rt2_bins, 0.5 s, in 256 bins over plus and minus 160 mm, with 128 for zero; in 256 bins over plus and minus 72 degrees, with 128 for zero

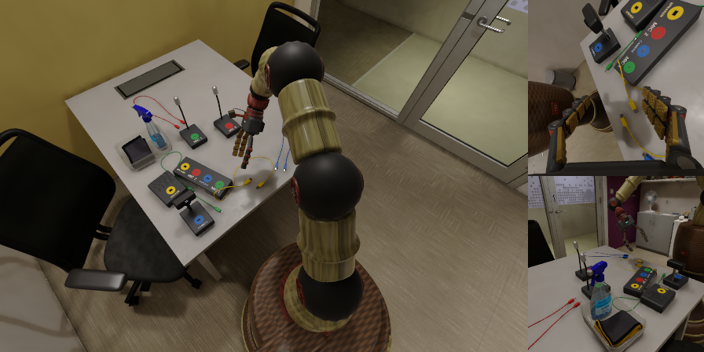R 577 -72 163, -29 53 -80, 87 -20 -45, 99. Base. Head -31 58. Camera 39 152 971, 45 -28 -85, -52 -85 0

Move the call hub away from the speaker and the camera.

0 148 173 146 84 129 94 28 128 128 128 128 128
